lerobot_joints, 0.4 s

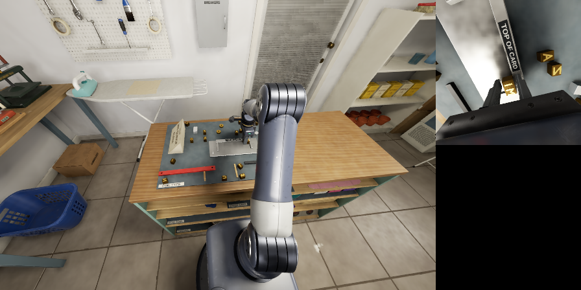R joints 8 47 73 0 60 -97, 578 -72 41, 0 0 -100, 100 -2 0, 33. Torso joints 512. Base. Head -6 49. Camera 19 145 655, 66 -7 -75, -11 -99 0
{"j1.pos": 8.0, "j2.pos": 47.0, "j3.pos": 72.7, "j4.pos": 0.3, "j5.pos": 60.4, "j6.pos": -97.3, "grip.pos": 30, "t1.pos": 511.8, "forward.pos": 0.0, "left.pos": 0.0, "turn_left.pos": 0.0, "pan.pos": -6.3, "tilt.pos": 48.6}

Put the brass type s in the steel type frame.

{"j1.pos": 8.0, "j2.pos": 44.3, "j3.pos": 73.5, "j4.pos": 0.3, "j5.pos": 62.3, "j6.pos": -89.8, "grip.pos": 26, "t1.pos": 511.9, "forward.pos": 0.1, "left.pos": -0.1, "turn_left.pos": 0.0, "pan.pos": -6.3, "tilt.pos": 48.6}
